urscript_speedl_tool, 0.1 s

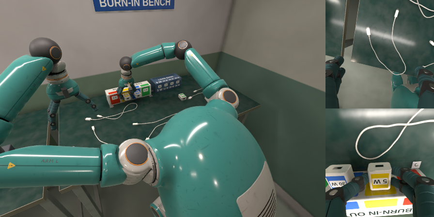R -220 536 813, -15 97 17, -87 -5 -49, 33, tips 0 -25 145, 12 25 146, -12 25 146. L -319 375 428, 0 100 0, 76 0 65, 126, tips 0 75 145, 12 -74 147, -12 -74 147. Base. Camera 600, 1 62 79, 100 -2 0

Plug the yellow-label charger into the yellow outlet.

speedl(in_tool([0.042, -0.001, -0.012, 0.00, 0.00, 0.00]), a=5) # right
rq_move(217) # right
set_thumb([0.000, 0.000, 0.000]) # right
set_index([0.000, 0.000, 0.000]) # right
set_middle([0.000, 0.000, 0.000]) # right
speedl(in_tool([0.000, 0.000, 0.000, 0.00, 0.00, 0.00]), a=5) # left
rq_move(0) # left
set_thumb([0.000, 0.000, 0.000]) # left
set_index([0.000, 0.000, 0.000]) # left
set_middle([0.000, 0.000, 0.000]) # left
set_base([0.000, 0.000, 0.00])
